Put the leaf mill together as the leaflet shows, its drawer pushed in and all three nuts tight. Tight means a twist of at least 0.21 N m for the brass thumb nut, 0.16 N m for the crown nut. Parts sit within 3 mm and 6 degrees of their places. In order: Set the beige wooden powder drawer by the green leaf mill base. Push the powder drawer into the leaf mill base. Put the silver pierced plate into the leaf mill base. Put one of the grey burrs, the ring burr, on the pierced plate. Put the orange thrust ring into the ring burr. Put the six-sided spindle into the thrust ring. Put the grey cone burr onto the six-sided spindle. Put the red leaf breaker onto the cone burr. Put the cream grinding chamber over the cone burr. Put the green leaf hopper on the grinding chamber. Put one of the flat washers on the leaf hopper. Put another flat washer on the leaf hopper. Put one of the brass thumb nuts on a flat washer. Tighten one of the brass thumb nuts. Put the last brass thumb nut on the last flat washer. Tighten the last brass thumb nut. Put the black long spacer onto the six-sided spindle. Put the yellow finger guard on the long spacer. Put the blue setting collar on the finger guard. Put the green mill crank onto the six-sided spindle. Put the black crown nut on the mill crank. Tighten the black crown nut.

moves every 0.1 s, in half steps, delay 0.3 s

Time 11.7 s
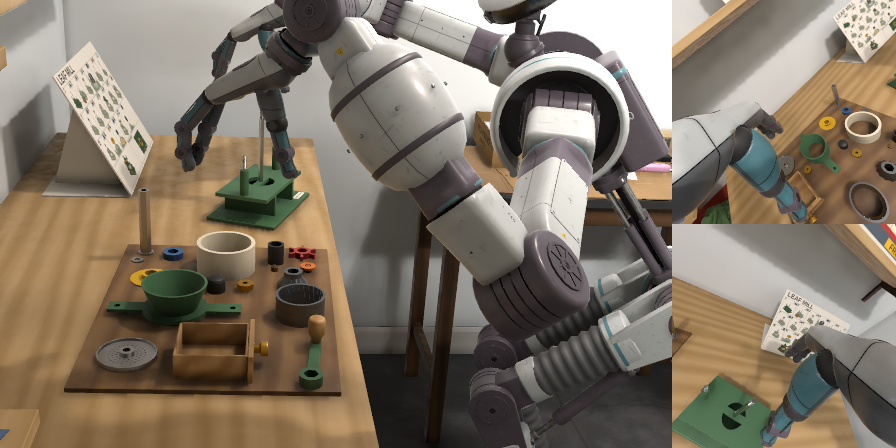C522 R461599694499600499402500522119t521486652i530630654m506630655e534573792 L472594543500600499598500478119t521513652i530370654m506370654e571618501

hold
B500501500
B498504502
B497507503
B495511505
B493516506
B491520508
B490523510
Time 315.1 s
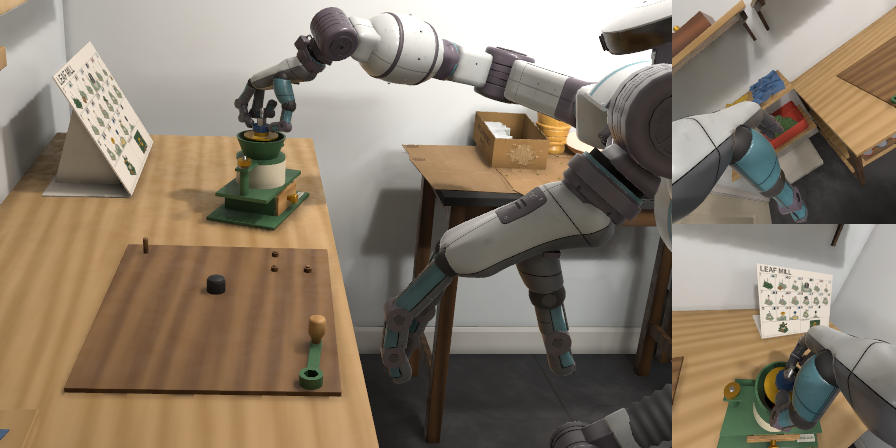C522 R468622685483595474418501558026t524526633i525590635m509555588e601597734 L539594414500600499600500504119t521513652i530370654m506370654e644618398

R500474500m500500501
R500452500
R502436499
R500434500
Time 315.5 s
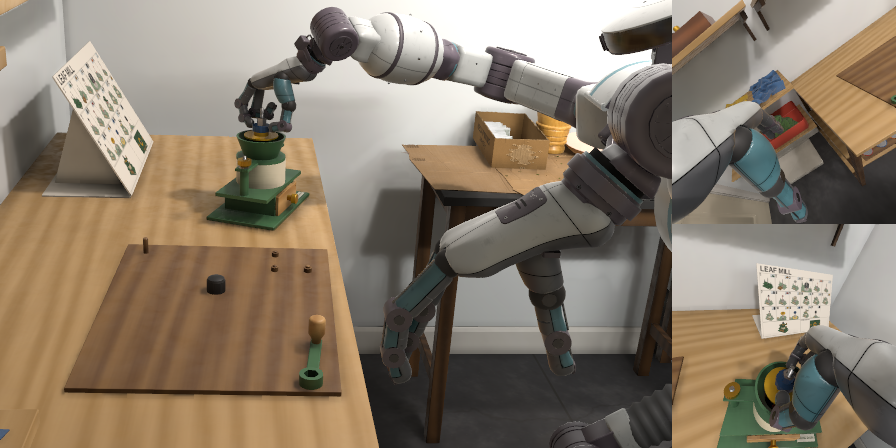C522 R468622685483595474418501558026t524526633i525590635m509555592e601597734 L539594414500600499600500504119t521513652i530370654m506370654e644618398

R500448500e491484496
R500468500
R500484500
hold
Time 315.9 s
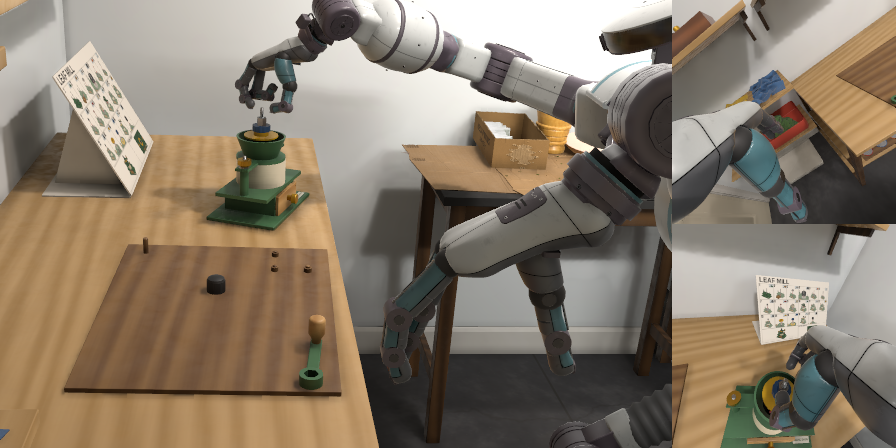C522 R468611685483595474418501558026t524526633i525590635m509555593e599595733 L539594414500600499600500504119t521513652i530370654m506370654e644618398

hold
hold
Rt500499502i500501503m500500501
Rt500494510i500509512m499501514
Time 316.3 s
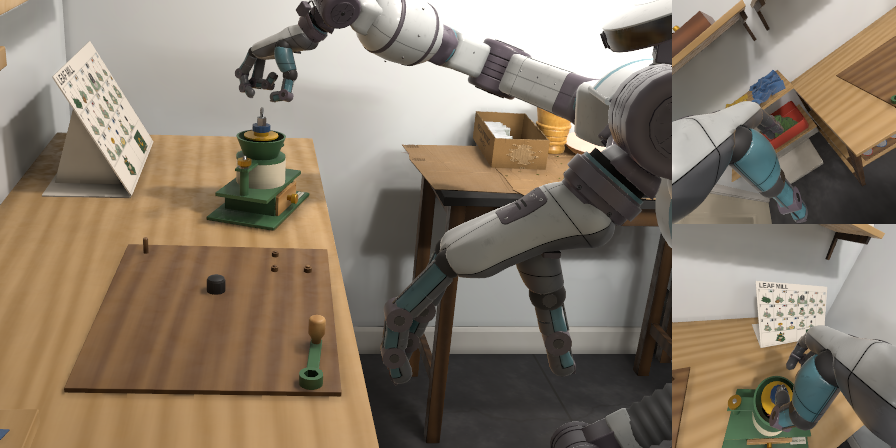C522 R468606685483595474418501558026t524526633i525590635m509555593e598593733 L539594414500600499600500504119t521513652i530370654m506370654e644618399

Rt501480519i503524519m498512538
Rt501470518i503533515m499547556
Rt498467508i506528505m501571545
Rt496479500i507514500m502553523
Ri506505499m502530502
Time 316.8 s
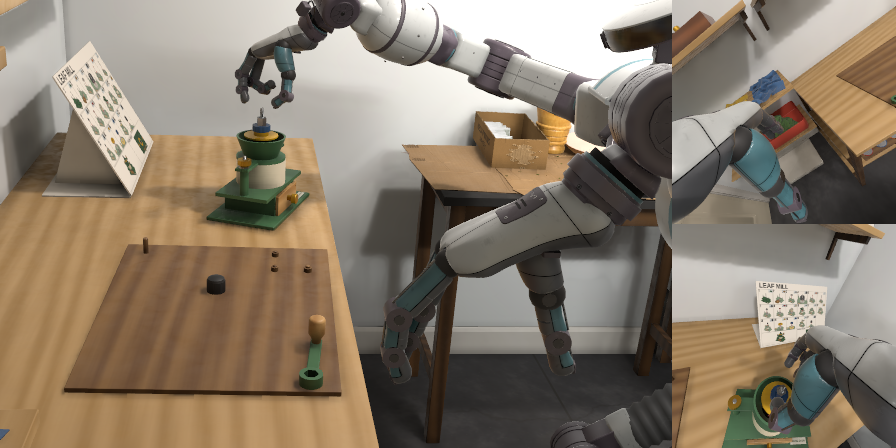C522 R468606685483595474418501558050t525514649i525608652m507559620e598593733 L539594414500600499600500504119t521513652i530370654m506370654e644618399

Rm501513499
hold
R499500498i500499500m500497500
R491506480500498500500t500504501i500495500m500490500
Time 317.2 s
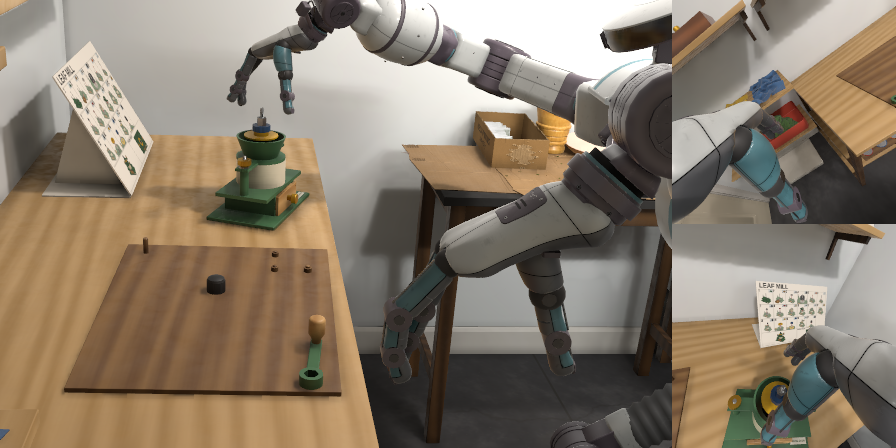C522 R468606685483595474418501558119t521487652i533629654m509623654e598593733 L539594414500600499600500504119t521513652i530370654m506370654e644618399

R478512456500494500500t500507501i500493500m500487500
R464520427501490498500t500510501i500493499m500489500
R459524405503488497500t500510500i500494498m500489500
R467526391506488498500t500511500i501494499m500489500e431504464
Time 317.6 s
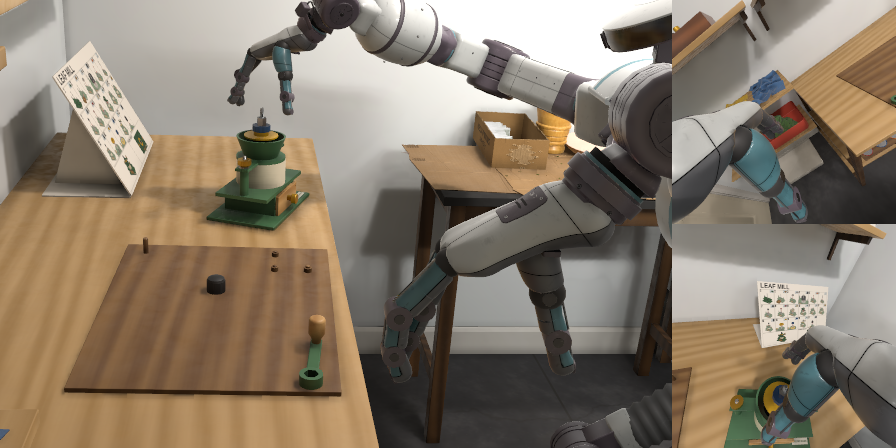C522 R467607683483595474418501557112t521489653i533622656m509621654e597593732 L539594414500600499600500504119t521513652i530370654m506370654e644618399

R481526387506486498500t500511500i501492500m500489500e440502468
R497524387506486498500t500511500i500490500m500489500e446504469
R509524384504484499500t500511500i500489500m500489500e453508471
R515522384504484501500t500511500i500489500m500489500e455506468
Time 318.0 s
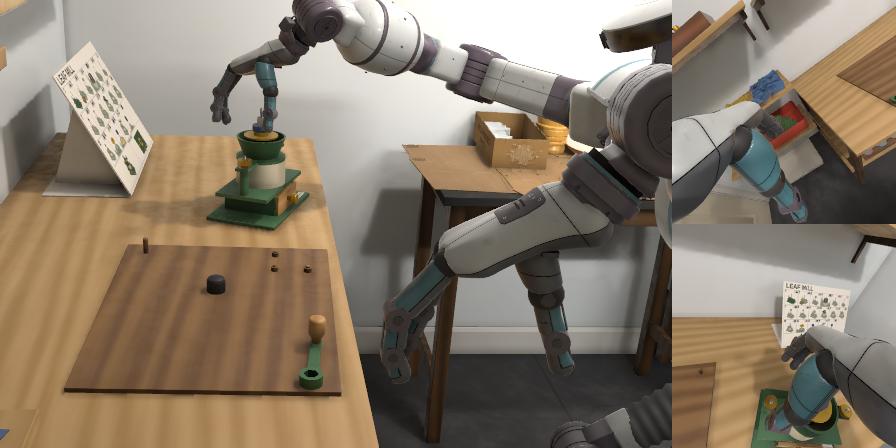C522 R460612664487596475414501550088t521502653i534614654m509607654e584595726 L538594414500600499600500504119t521513652i530370654m506370654e644618398

R520526385506484498500t500511500i500489500m500495500e455508468
R520526385506484498500t500510500i500489500m500495500e452506465
R520524385506484498500t500509500i500495500e448506460
R520524385506484498500t500502500i500495500e447508456
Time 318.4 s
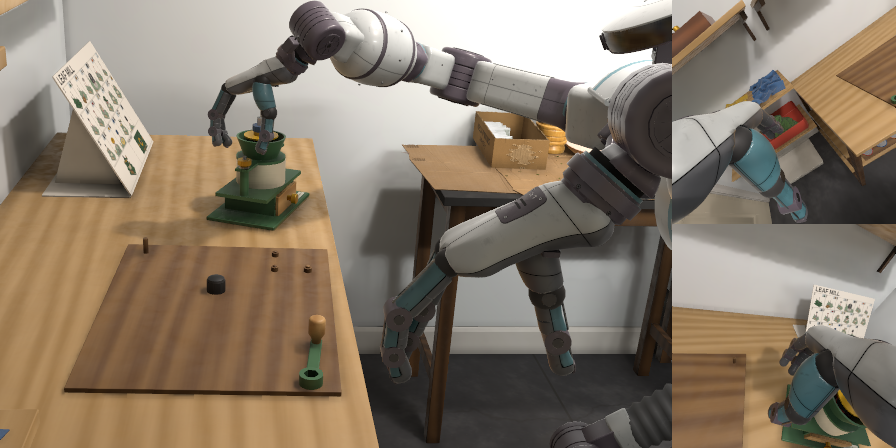C522 R463617638490597478408500539058t521517653i534599655m509593654e572597719 L539594414500600499600500504119t521513652i530370654m506370654e644618398

R518522388506484498500t500503500i500496500e447506454
R520526385504484499500i500498500m500498500e445506448
R520524385504486499500t500499500m500500501e444508444
R520522385506484498500t500501500i500499500m500501500e443506438
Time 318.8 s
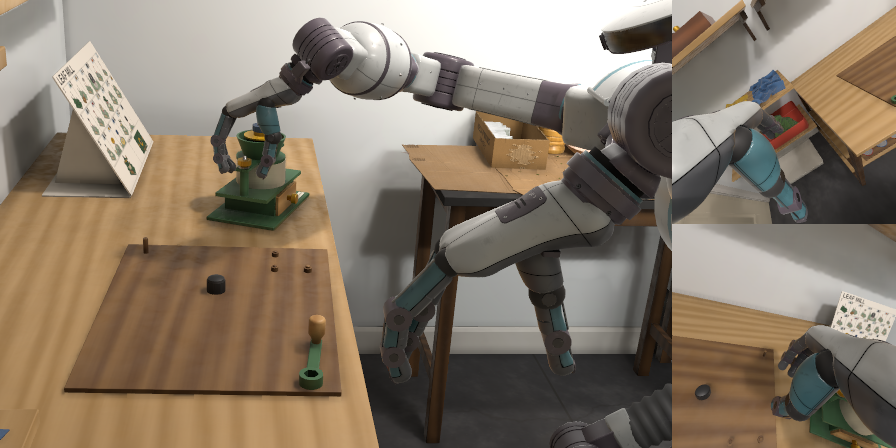C522 R467622618493598481405499530047t521524653i534592655m509590654e564598712 L539594414500600499600500504119t521513652i530370654m506370654e644618398

R520524387506484498500i500499500m500501500e444506436
R520524385506484498500t500502500e442506428
R520524385506484498500e446506427
R520526385506484498500e447506423
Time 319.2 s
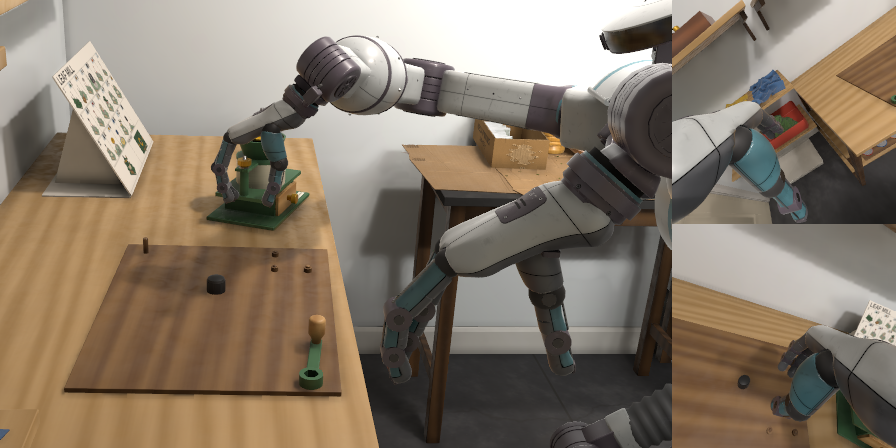C522 R471627595496599484402499520045t521525653i534590655m509590655e553599701 L539594414500600499600500504119t521513652i530370654m506370654e644618398

R520522385504484499500e450504420
R524524386504486499500e451506416
R527522388506486500500e456504417
R533524390506484500500e461506415
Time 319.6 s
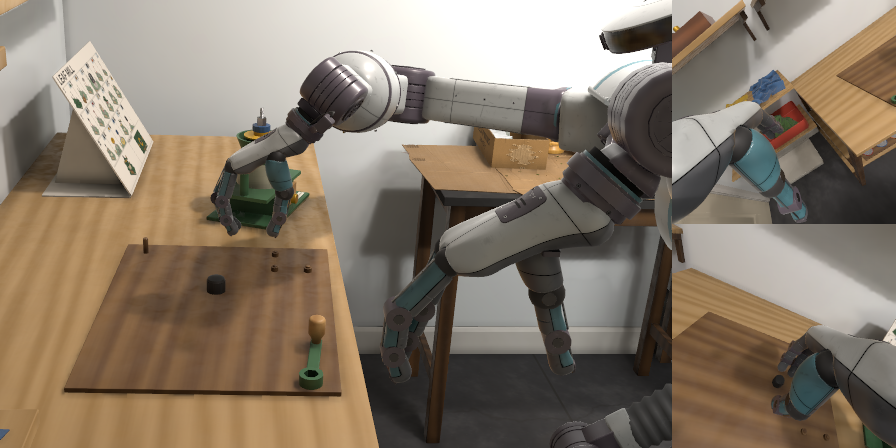C522 R475631572498599488400499509043t521526653i534590655m509590654e542600686 L539594414500600499600500504119t521513652i530370654m506370654e644618398

R538522391504484501500e466504416
R546524393504484501500e470506415
R551524396504486501500e472506416
R554522397504486501500e475504413
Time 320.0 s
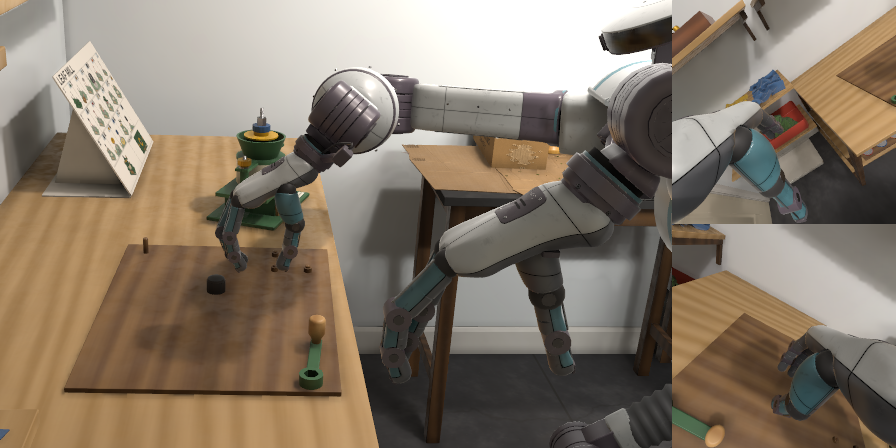C522 R481636549500600492400500498043t521526653i534590655m509590654e532601669 L539594414500600499600500504119t521513652i530370654m506370654e644618398

R556524399504486501500e478506415
R555528401504484501500e482506414
R553536403504486501500
R540540425504490501500
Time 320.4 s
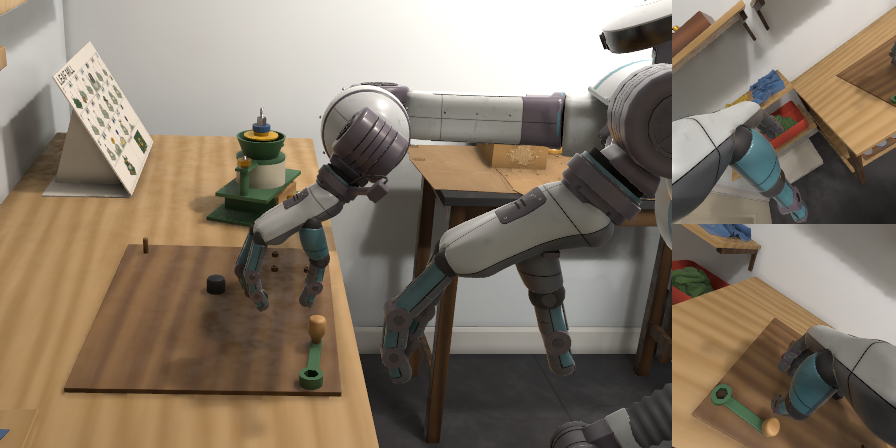C522 R492641528500600495401499488043t521526653i534590655m509590654e527602652 L539594414500600499600500504119t521513652i530370654m506370654e644618398

R527546454502494499500
R510534483500496500500
hold
hold
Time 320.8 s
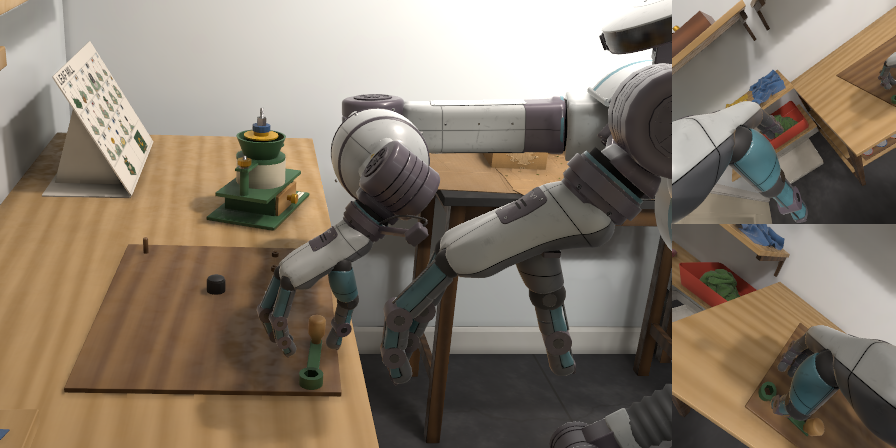C522 R501648511499600499402499480043t521526653i534590655m509590654e524604634 L539594414500600499600500504119t521513652i530370654m506370654e644618398

hold
hold
R500520500
R502538501e502518501
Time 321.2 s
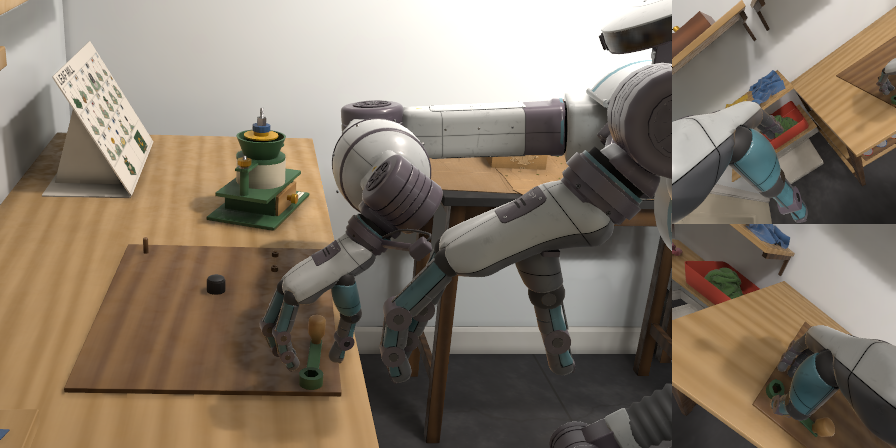C522 R502651510500600499402499478043t521526653i534590655m509590654e524607633 L539594414500600499600500504119t521513652i530370654m506370654e644618398

R503544503e503518503
R501530502
R500516500
hold
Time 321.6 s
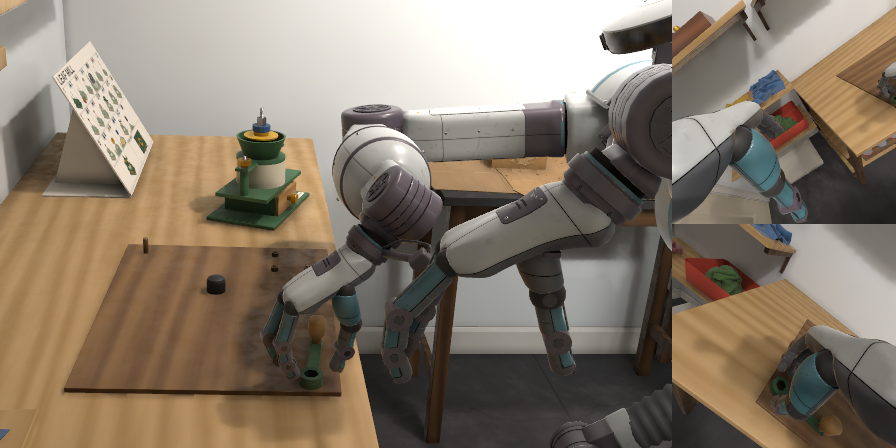C522 R502656510500600499402499478043t521526653i534590655m509590654e524609633 L539594414500600499600500504119t521513652i530370654m506370654e644618398

hold
Rt500502500i500499500m500498500
Rt500505500i500495500m500495500
hold
Rt500505500i500495500m500495500
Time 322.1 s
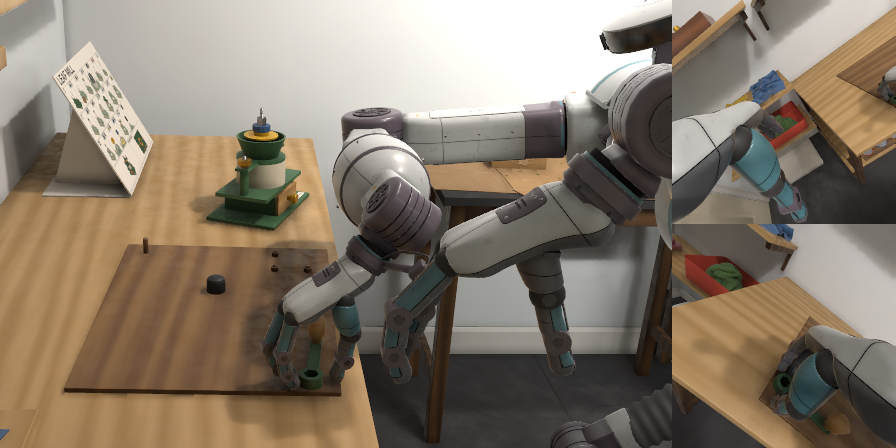C522 R502659510500600499402499478043t521526653i534590655m509590654e524611633 L539594414500600499600500504119t521513652i530370654m506370654e644618398

Rt500504500i500495500m500495500
Rt500504500i500495500m500495500
Rt500504500i500495500m500495500
Rt499500500i500499500m500498500
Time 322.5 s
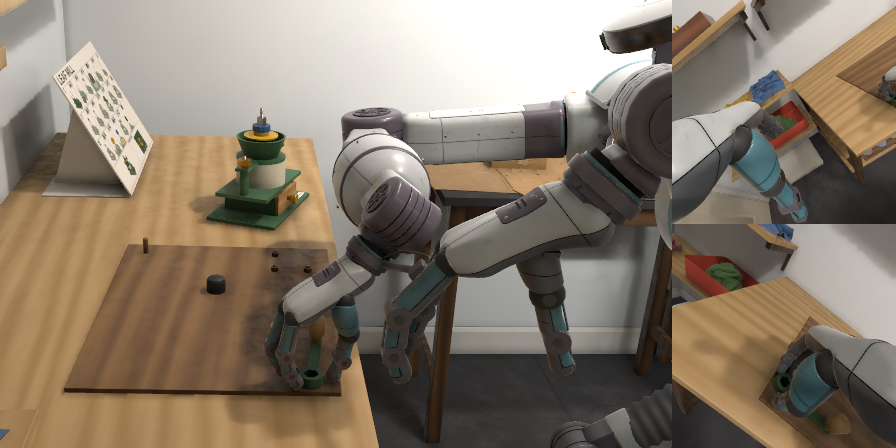C522 R502659510500600499402499478033t522531653i534584655m509585654e524611633 L539594414500600499600500504119t521513652i530370654m506370654e644618398

Rt501512497i499495499m500495498
Rt502525492i498489496m499490495
Rt504534488i498484495m499485494
Rt503532489m499485494
Ri498484495m500484494
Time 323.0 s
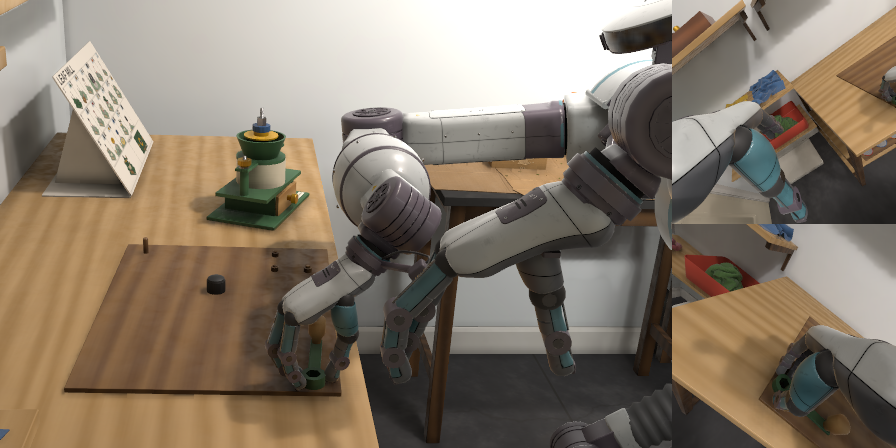C522 R502659510500600499402499478026t522534653i534580655m509581654e524611633 L539594414500600499600500504119t521513652i530370654m506370654e644618398

Rt503531489
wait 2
R500494500
R500486500
R500474500
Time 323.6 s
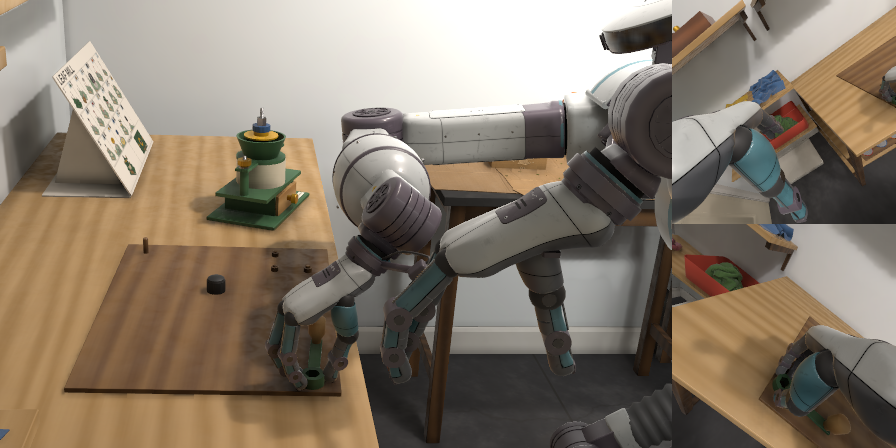C522 R502659510500600499402499478024t522536653i534579654m509580654e524611633 L539594414500600499600500504119t521513652i530370654m506370654e644618398

R501464502
R498454509
R495448522e498466517
R489452554502502499500e502466549
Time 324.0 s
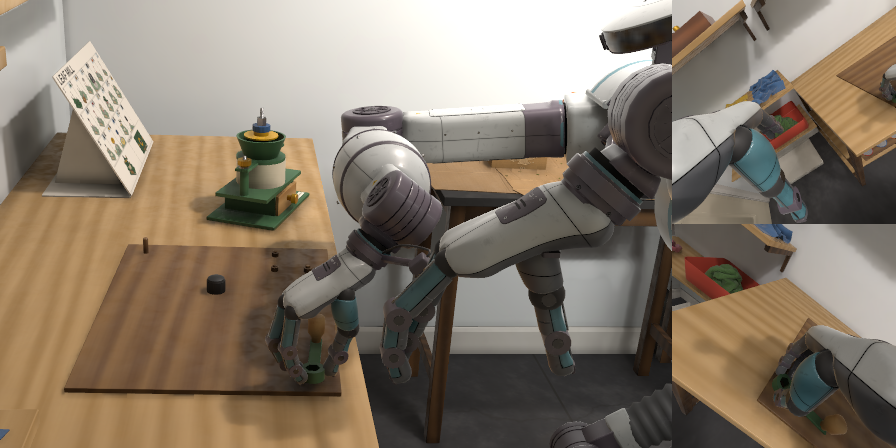C522 R502656510500600499402499478024t522536653i535579654m509581655e524610633 L539594414500600499600500504119t521513652i530370654m506370654e644618398

R481458586502504499500e509474576
R476464607502504499500e517480597
R475466612502504499500e522482600
R477468609504504499500e525482597
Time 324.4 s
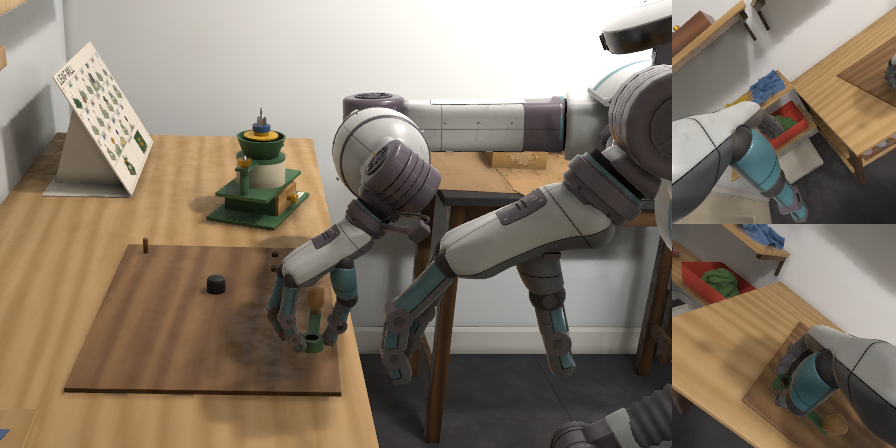C522 R501647517499600499402499479024t522536653i535579654m509581655e524604638 L539594414500600499600500504119t521513652i530370654m506370654e644618398

R476466607504504499500e530482591
R476466607504504499500e534480590
R477464609502506499500e538480589
R479464609501506498500e540480589
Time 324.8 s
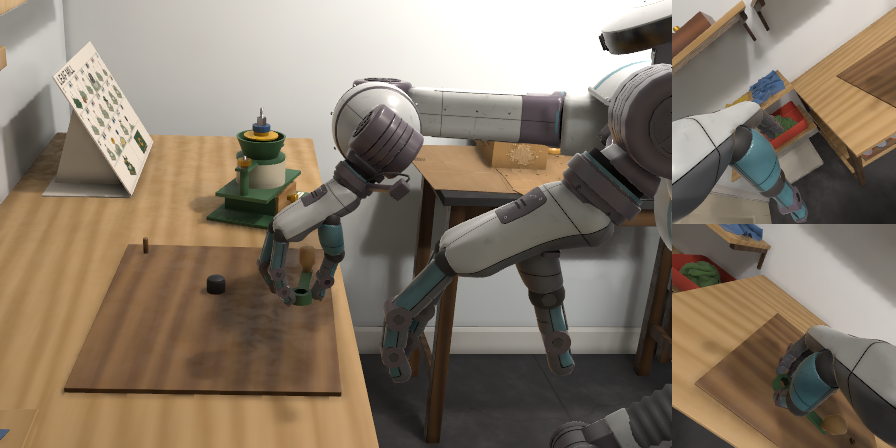C522 R496640540499600500402499482024t522536653i535579654m509581655e528601658 L539594414500600499600500504119t521513652i530370654m506370654e644618398

R479462609e545480585
R481462608504504499500e548480582
R480458606504506499500e549478578
R482462606e550482572
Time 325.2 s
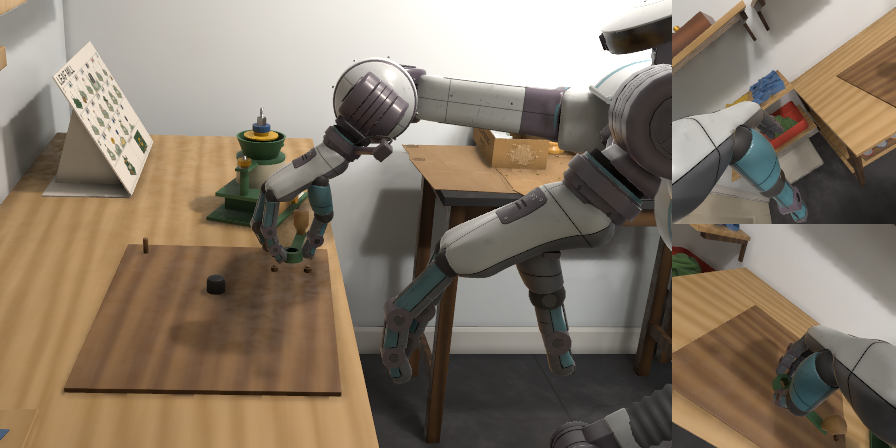C522 R491633562500600501401500485024t522536653i535579654m509581655e536597677 L539594414500600499600500504119t521513652i530370654m506370654e644618398

R480460606502504499500e554484573
R480458606502504499500e554484566
R481460608502506499500t504531489m499483493e555484562
R480460606502506499500e554486556
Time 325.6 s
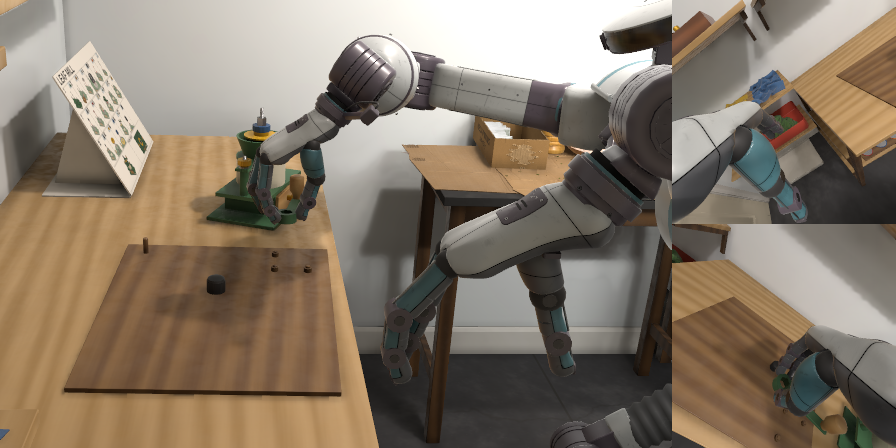C522 R487625583500600502401500488024t522536653i535579654m509581655e546594693 L539594414500600499600500504119t521513652i530370654m506370654e644618398

R480460606502506499500e556488556
R482460606e554490550
R481460608504504499500e554492548
R481460608504504499500e553492544
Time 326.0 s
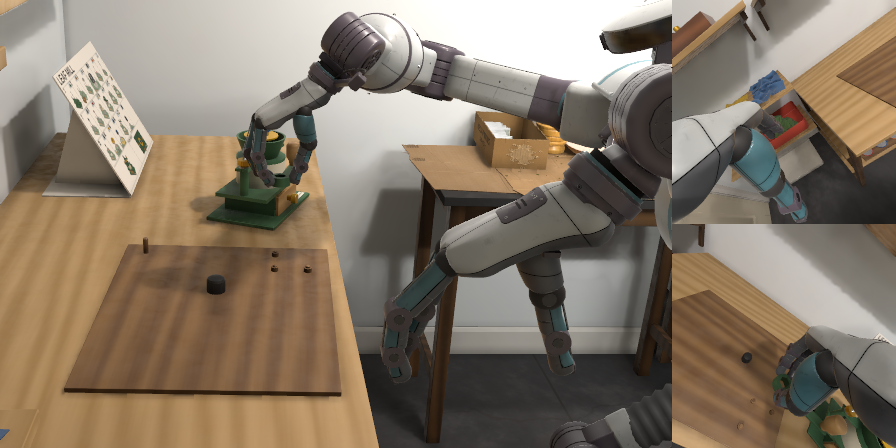C522 R483616608500600502400500492023t522536653i535579654m509580655e560590709 L539594414500600499600500504119t521513652i530370654m506370654e644618398

R480462606502506499500e552490540
R481464608502506499500e548490535
R481468608e548492533
R481476610502504499500
